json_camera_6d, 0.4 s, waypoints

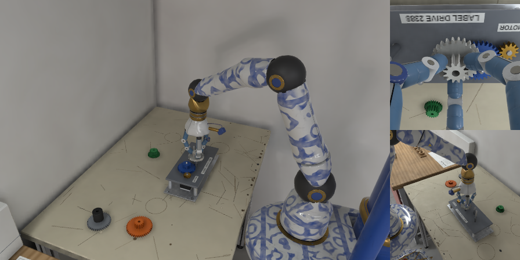R 5 81 1144, -4 84 53, -78 31 -55, 21, tips 0 -18 146, 17 9 146, -16 9 146. Base. Camera 785, 4 -85 -52
{"arm": {"position": [0.005, 0.081, 1.144], "rotation": [0.627, 0.437, -0.646, -0.778, 0.310, -0.546], "gripper": 0.021, "thumb": [0.000, -0.018, 0.146], "index": [0.017, 0.009, 0.146], "middle": [-0.016, 0.009, 0.146]}, "base": [0.000, 0.000, 0.000]}

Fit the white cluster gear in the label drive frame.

{"arm": {"position": [0.004, 0.090, 1.149], "rotation": [0.626, 0.437, -0.645, -0.778, 0.309, -0.546], "gripper": 0.006, "thumb": [0.000, -0.009, 0.142], "index": [0.009, 0.003, 0.142], "middle": [-0.007, 0.002, 0.141]}, "base": [0.000, 0.000, 0.000]}
